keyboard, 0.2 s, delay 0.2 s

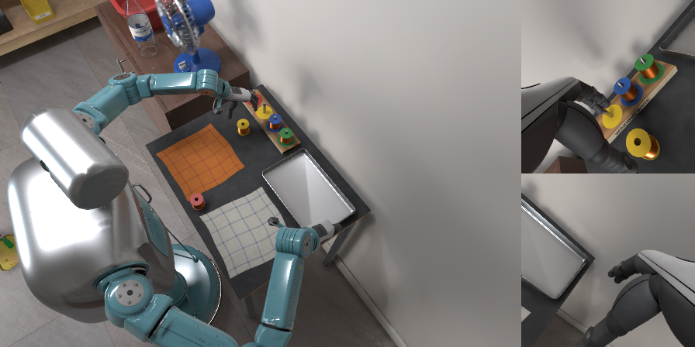R 145 1038 322, 0 100 0, 85 0 53, 96, tips 15 -12 123, 21 106 124, 4 106 125. L -85 1121 840, 0 100 0, -92 0 -40, 86, tips 15 4 125, 21 -97 126, 4 -97 126. Base. Camera 1250, -1 89 46, 100 2 0

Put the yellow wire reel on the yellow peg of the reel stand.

B 0 1 -0.1
